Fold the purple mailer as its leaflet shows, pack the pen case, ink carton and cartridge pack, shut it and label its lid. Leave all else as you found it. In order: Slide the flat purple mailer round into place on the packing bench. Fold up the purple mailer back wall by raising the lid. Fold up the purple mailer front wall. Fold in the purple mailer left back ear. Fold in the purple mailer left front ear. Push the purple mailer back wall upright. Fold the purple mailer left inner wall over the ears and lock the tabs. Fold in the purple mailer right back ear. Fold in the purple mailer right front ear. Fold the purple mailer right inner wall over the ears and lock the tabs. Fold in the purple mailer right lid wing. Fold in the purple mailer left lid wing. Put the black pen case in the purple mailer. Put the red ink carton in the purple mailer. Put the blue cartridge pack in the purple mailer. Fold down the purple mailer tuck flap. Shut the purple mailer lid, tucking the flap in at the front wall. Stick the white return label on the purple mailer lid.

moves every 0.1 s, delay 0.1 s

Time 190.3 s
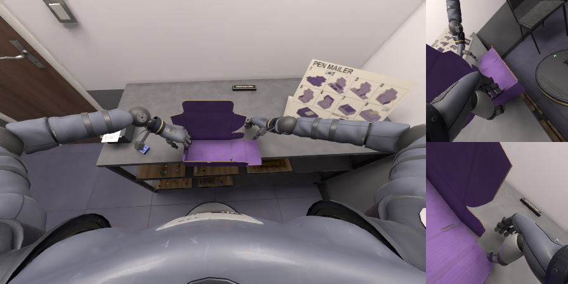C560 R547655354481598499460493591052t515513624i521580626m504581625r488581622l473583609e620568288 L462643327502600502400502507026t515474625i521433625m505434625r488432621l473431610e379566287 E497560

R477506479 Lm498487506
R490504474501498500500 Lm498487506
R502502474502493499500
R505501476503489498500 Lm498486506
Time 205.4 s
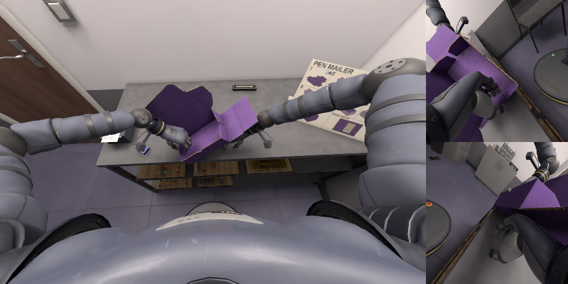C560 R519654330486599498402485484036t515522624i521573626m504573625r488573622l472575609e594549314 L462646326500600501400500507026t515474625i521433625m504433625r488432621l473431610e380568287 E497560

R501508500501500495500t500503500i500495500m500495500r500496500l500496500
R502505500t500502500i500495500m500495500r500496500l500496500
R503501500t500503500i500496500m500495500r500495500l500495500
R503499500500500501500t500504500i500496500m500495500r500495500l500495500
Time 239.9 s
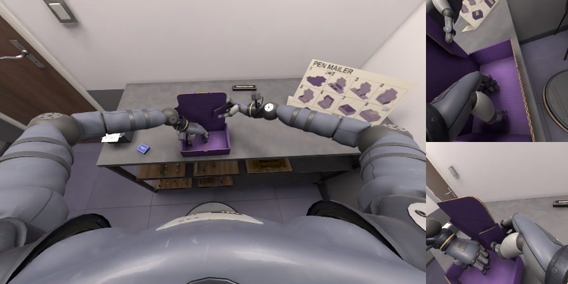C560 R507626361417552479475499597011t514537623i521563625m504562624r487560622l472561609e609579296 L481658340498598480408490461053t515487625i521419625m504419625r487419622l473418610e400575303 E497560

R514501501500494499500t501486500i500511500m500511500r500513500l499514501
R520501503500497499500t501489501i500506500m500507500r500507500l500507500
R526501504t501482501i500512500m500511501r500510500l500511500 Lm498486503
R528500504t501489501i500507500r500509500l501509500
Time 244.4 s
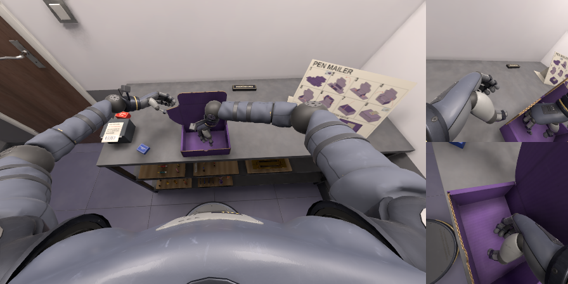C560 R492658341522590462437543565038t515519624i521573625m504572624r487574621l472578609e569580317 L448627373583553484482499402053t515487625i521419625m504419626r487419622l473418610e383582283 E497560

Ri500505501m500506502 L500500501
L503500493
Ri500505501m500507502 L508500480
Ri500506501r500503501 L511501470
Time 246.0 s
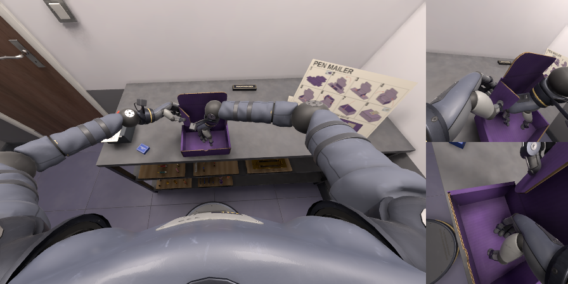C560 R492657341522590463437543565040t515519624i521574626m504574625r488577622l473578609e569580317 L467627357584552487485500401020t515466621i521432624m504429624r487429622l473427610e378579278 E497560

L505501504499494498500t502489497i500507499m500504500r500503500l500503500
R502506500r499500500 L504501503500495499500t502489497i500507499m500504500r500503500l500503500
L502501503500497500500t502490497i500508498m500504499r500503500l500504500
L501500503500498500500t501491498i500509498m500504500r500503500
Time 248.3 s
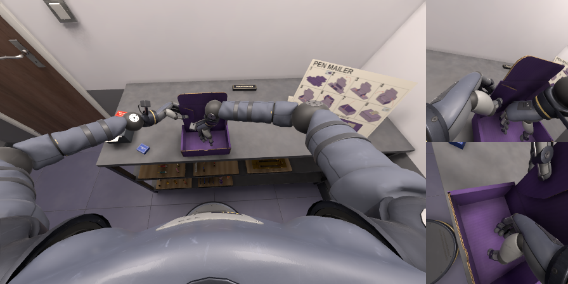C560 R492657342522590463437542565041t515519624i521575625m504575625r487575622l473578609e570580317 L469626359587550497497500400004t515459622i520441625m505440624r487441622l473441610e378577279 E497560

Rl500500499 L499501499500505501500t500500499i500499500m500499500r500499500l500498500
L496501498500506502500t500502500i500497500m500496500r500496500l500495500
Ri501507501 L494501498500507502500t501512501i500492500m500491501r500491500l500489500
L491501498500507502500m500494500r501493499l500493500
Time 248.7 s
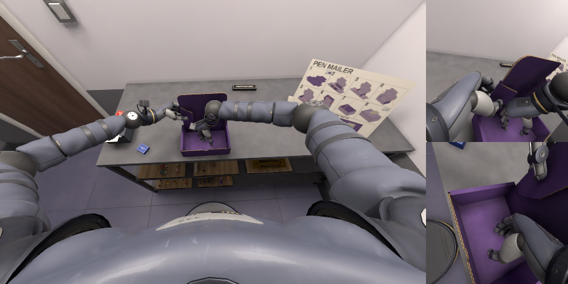C560 R492657341522590463437542565041t515519624i521576625m504575625r487575622l473577609e569580317 L468627358585551491490500401012t514463622i520436625m505436625r487438622l473438610e378580278 E497560

Ri501506501 L486501499500505502500t501518501i501489499m500490500r500490499l500491500
L481500500500503501500t501513501i501493500m500497500r500496500l500495499
Rl499500501 L475501500t500512501i501490500m500493501r500492500l500490499
Rl500500501 L471501500t500504500i500497500
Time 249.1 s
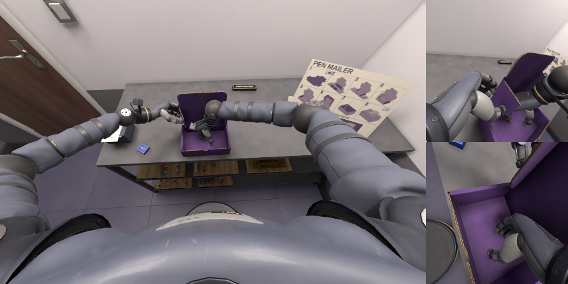C560 R492657342522590463437542565042t515519624i521575626m504576625r487575622l473578609e569580317 L463627356583553485482500402040t515481624i521425625m505426625r488427621l473427610e377581275 E497560

Rm499511503 L481501500t500501500e496498494
Ri500506501 L493501501i500502500e498496499
hold
hold
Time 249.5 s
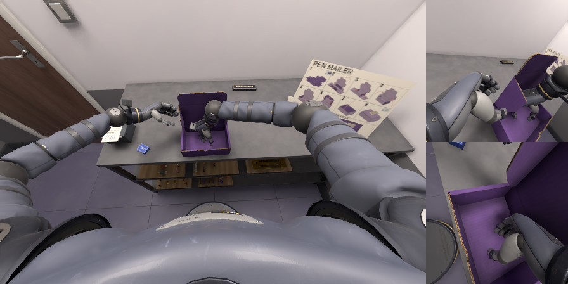C560 R492657342522590463437542565042t515519624i521575626m504576625r487575622l473578609e569580317 L455627356583553485482500402048t515485624i521422625m504422626r488422621l473420609e375580272 E497560

Ri500506500
hold
L500501503
Rm500511502 L501501503
hold
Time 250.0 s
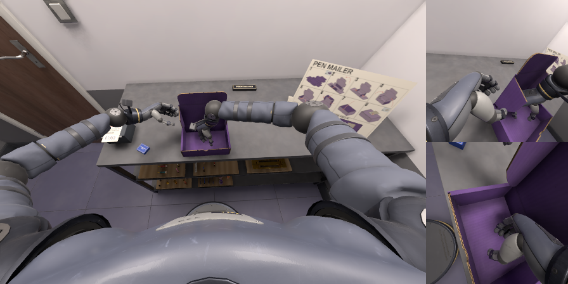C560 R492657342522590463437542565042t515519624i521576626m504575625r487575622l473578609e569580317 L455627356583553485482500402047t515484624i521422625m505422626r488422621l473419609e375580272 E497560

Ri501506500
L500501502
hold
R502501497i500505500 L495500497500501503500
R502491493l500500499 L486497490501502508500
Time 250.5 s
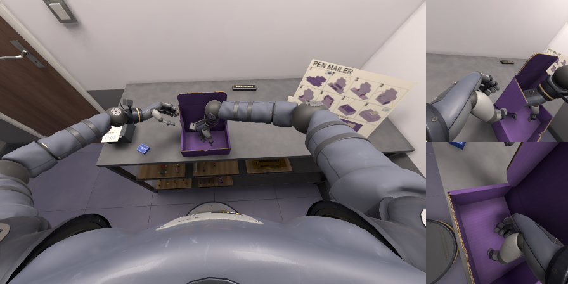C560 R492657342522590463437542565042t515519624i521576625m504576625r487575622l473578609e569580317 L455627356583554484482500402047t515484624i521422625m505422626r488422621l473419609e375580273 E497560

R502476488m500509502 L480495484502502511500
R502460485i500496500m500501500 L478494481503502512500
R506456483501501501500i500495500m500492498e518476504 L479493480503503513500
R511463481503502503500m500490498l500500501e526481499 L481494481503503513500
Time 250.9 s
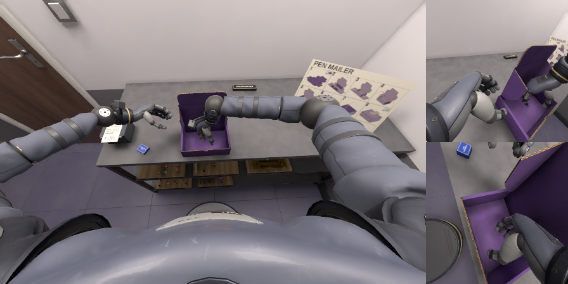C560 R493645336522590462437543565048t515519624i521578625m504584627r487575622l473578609e574575317 L446625349572567484479500402047t515484624i521422625m505422626r488422621l473419609e370572267 E497560

R518473481506504506500e535489492 L485496482503501513500
R524481482510506508500i500499500 L490497484503499512500
R527486483512507510500 L493496485504499512500
R528488484512507511500 L493496485504499512500
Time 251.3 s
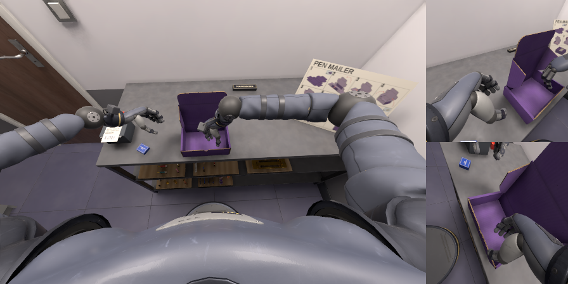C560 R501634328511596473439528574042t515519624i521575625m504576625r487575622l473578610e588569314 L439624341558580487478501402047t515484624i521422625m505422626r488422621l473419609e365563260 E497560

R533488489510508509500 L493496485504498512500
R540488496508509506500 L494497485504498512500
R545489503506510505500 L494497485505498512500
R548489508506510505500 L494498484505498513500
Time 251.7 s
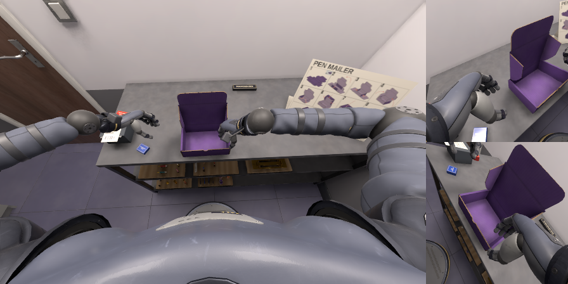C560 R516628325496599487447509584042t515519624i521575625m504576625r487575622l473578610e609569301 L436623335543590495480503402047t515484624i521422625m505422626r488422621l473419609e362558255 E497560

R549489510506510504500e538482458 L493497484504498513500
R549489511506510504500 L493497485504498512500
R549489512506510504500 L493498485504498512500
R549490511506511504500 L494498485504498512500
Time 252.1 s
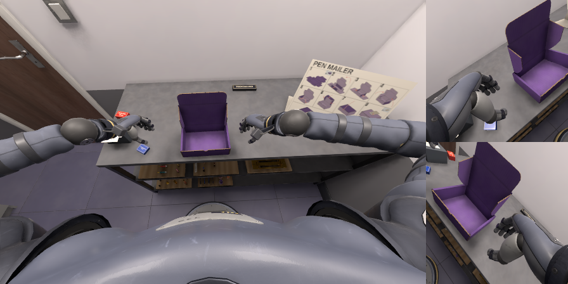C560 R537624330488599498460497592042t515519624i521575625m504576625r487575622l473578610e625563282 L432622329526597502483507402047t515484624i521422625m505422626r488422621l473419609e361555249 E497560

R538491509505508504500 L495498489504499510500
R518496504 L498499495
R504499501500501500500
R499501501
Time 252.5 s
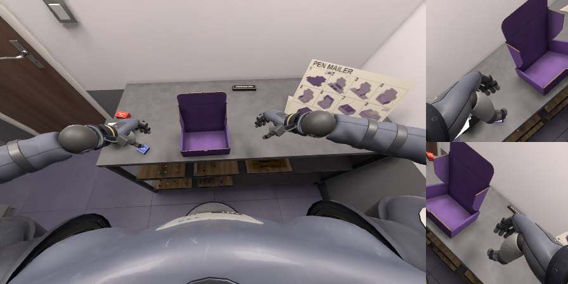C560 R550621333484599504469491595042t515519624i521575625m504576625r487575622l473578610e633557267 L430621325515599507483509402047t515484624i521422625m505422626r488422621l473419609e360554246 E497560

hold
R502490507500500499500 L499490507499500501500
R508473519499500497500 L498473520499500503500
R511461528498500495500 L496461530498501505500
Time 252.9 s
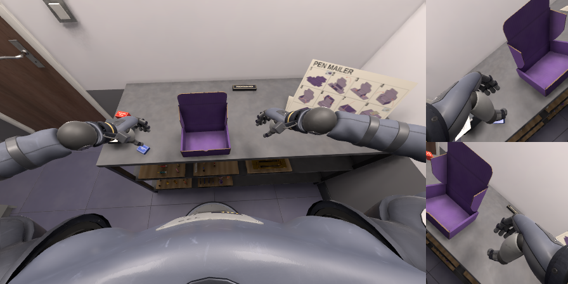C560 R551617336485599504469491595042t515519624i521575625m504576625r487575622l473578610e633557268 L430618328514599506483508402047t515484624i521422625m505422626r488422621l473419609e361554247 E497560

R511457531498500495500 L496457534498502505500
R511457531499501495500 L496457534498502505500e505493528
R511457530499501494500 L496457532498501505500
R511457529499500494500e492485521 L496456532498501505500
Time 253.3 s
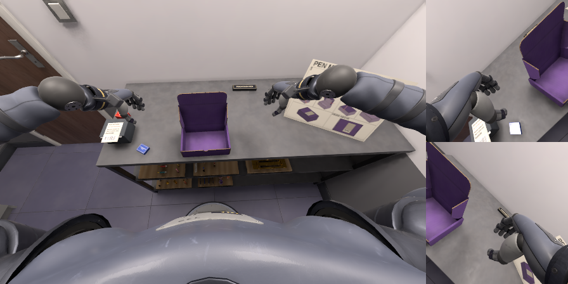C560 R556599349493600502470496595042t515519624i521575625m504576625r487575622l473578610e631553273 L428600342506600503480504402047t515484624i521422625m505422626r488422621l473419609e363553257 E497560

R512457530499500495500 L496457532498501505500
R509467524499500496500 L497467525499501504500
R504484511 L499484512
L500496502500500501500
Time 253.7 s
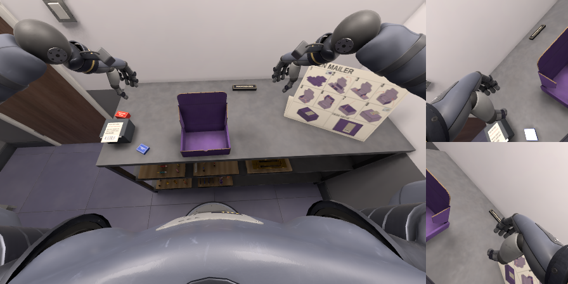C561 R561583359500600500469500595042t515519624i521575625m504576625r487575622l473578610e627547281 L426584353500600500479500402047t515484624i521422625m505422626r488422621l473419609e367549270 E497560

hold
hold
hold
L499502501
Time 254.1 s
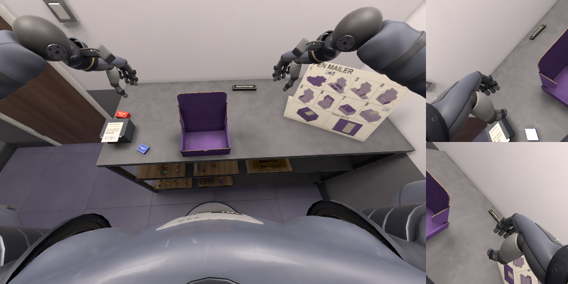C560 R561583360500600500469500595042t515519624i521575625m504576625r487575622l473578610e627547282 L426583354500600500479500402047t515484624i521422625m505422626r488422621l473419609e367549271 E497560

R500502500
hold
hold
L500500499
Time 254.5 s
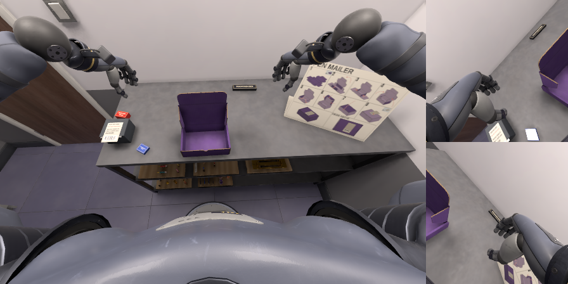C560 R561583359500600500469500595042t515519624i521575625m504576625r487575622l473578610e627547282 L426584354500600500479500402047t515484624i521422625m505422626r488422621l473419609e367549271 E497560

hold
B500500501
B501500508
B504500521
L499500500 B506500536
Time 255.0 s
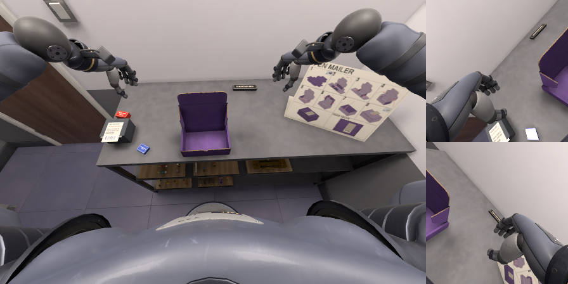C560 R561583359500600500469500595042t515519624i521575625m504576625r487575622l473578610e627547282 L426584353500600500479500402047t515484624i521422625m505422626r488422621l473419609e367549271 E497560

R498500502 L497501501 B508500549
R497500502 B510501560
L498500499500499500500 B512501568
L499500499 B512501571
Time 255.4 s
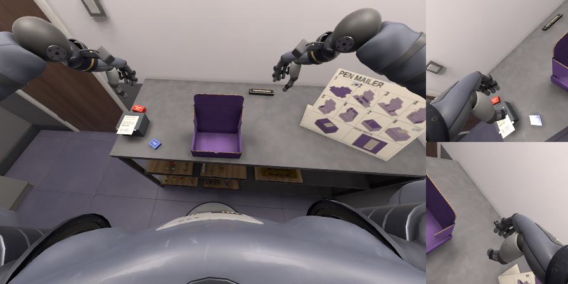C560 R560583360500600500469500595042t515519624i521575625m504576625r487575622l473578610e627547282 L426584353499600500479500402047t515484624i521422625m505422626r488422621l473419609e367549270 E497560

B512501572
B512501570
B511501565
B510501556
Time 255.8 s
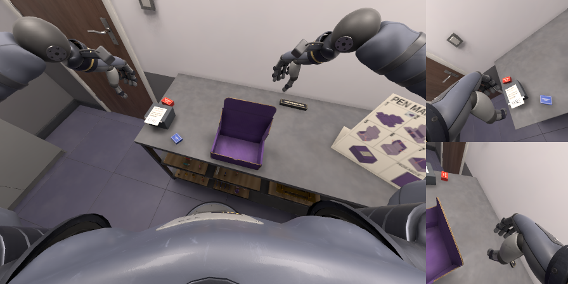C560 R560583360500600500469500595042t515519624i521575625m504576625r487575622l473578610e627547282 L426584353499600500480500402047t515484624i521422625m505422626r488422621l473419609e367549270 E497560

B508500545
B505500531
L502499500 B502500516
R503499498 L503499500500501500500
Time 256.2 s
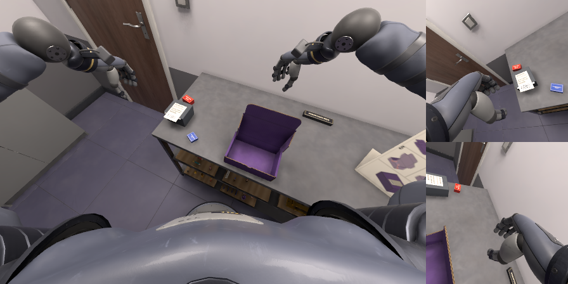C561 R561583360500600500469500595042t515519624i521575625m504576625r487575622l473578610e627547282 L426584353500600500480500402047t515484624i521422625m505422626r488422621l473419609e367549270 E497560

hold
R501500499
hold
L499500500
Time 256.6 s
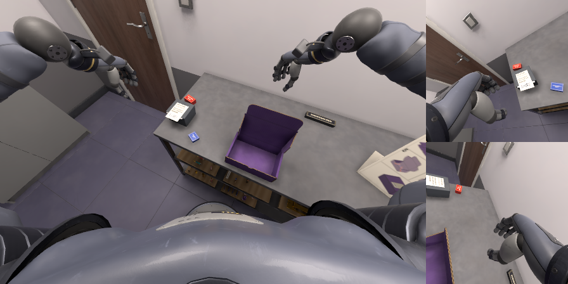C560 R561583359500600500469500595042t515519624i521575625m504576625r487575622l473578610e627547282 L426584353500600500479500402047t515484624i521422625m505422626r488422621l473419609e367549271 E497560

hold
hold
hold
R518511504501505500500t500498500i500501500m500501500r500501500l500501500
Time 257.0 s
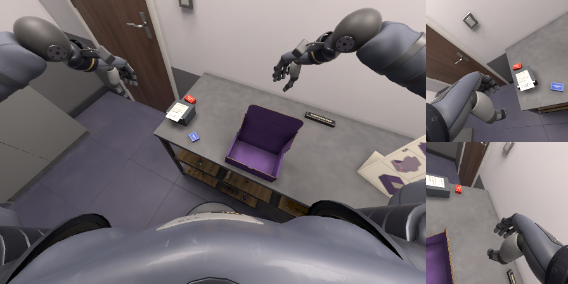C560 R561583359500600500469500595042t515519624i521575625m504576625r487575622l473578610e627547282 L426584353500600500479500402047t515484624i521422625m505422626r488422621l473419609e367549271 E497560

R535522508502509500500i500502500m500502500r500503500l500502500
R543527509502511500500t500498500
R543527509502511500500t500498500i500502500m500502500l500502500
R542526509502511500500t500498500r500501500
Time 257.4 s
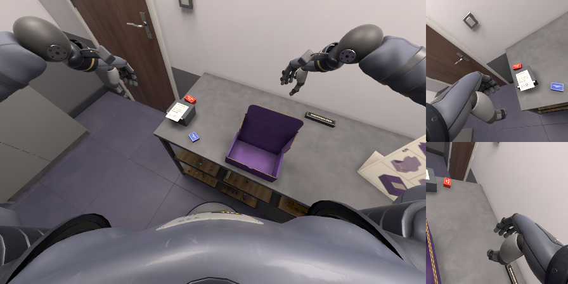C560 R573591362500600502480498598045t515517624i521577625m504577625r487578622l473579610e630549276 L426584353500600500479500402047t515484624i521422625m505422626r488422621l473419609e367549271 E497560

R542526509502511499500t500497500i500502500m500502500r500502500l500502500
R541526509502510499500t500498500
R541526509503510500500t500498500i500502500m500502500r500502500l500502500
R542526510503511500500
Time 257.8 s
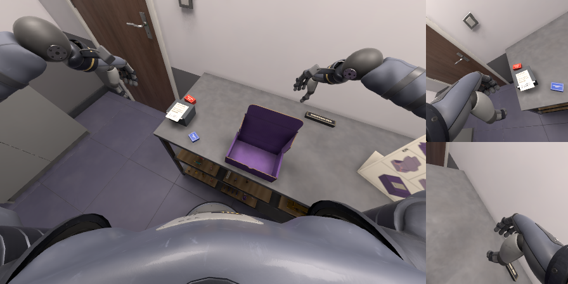C560 R591602366501600505496495600050t515515624i521579625m504579625r487579622l473581610e633552270 L426584353500600500479500402047t515484624i521422625m505422626r488422621l473419609e367549271 E497560

R543526509502511499500t500498500i500502500m500502500r500502500l500502500
R541526509502511499500
R541526510503511499500t500498500i500502500m500502500r500502500l500502500e499503503
R541526510503511500500t500498500i500502500e498504505
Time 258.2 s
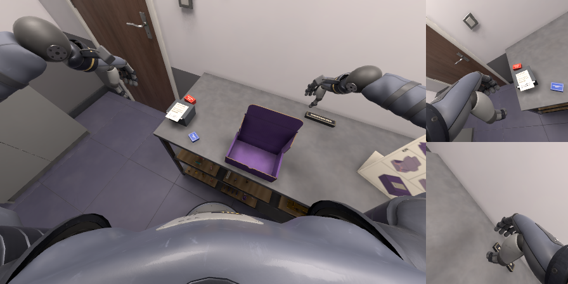C560 R610614370502600508512492599053t515513624i521581625m504581625r487581622l473584610e633554268 L426584353500600500479500402047t515484624i521422625m505422626r488422621l473419609e367549271 E497560

R541525509502511500500t500497500i500503500m500502500r500502500l500502500e497506507
R541526508502511499500t500498500e496508509
R542526510503511499500t500498500i500502500m500502500r500503500l500502500e495510511
R541526510503510500500e494511512
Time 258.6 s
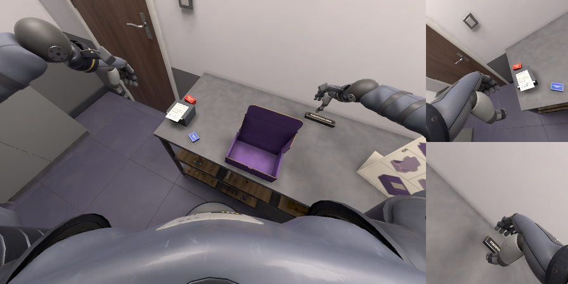C560 R628626375504599510528489595058t515510624i521584625m504583625r487583622l473586610e632557270 L426584353500600500479500402047t515484624i521422625m505422626r488422621l473419609e367549271 E497560

R541526509502510499500t500498500i500502500m500502500r500502500l500502500e492512515
R541526509502511499500
R538524509502511500500
R524515505
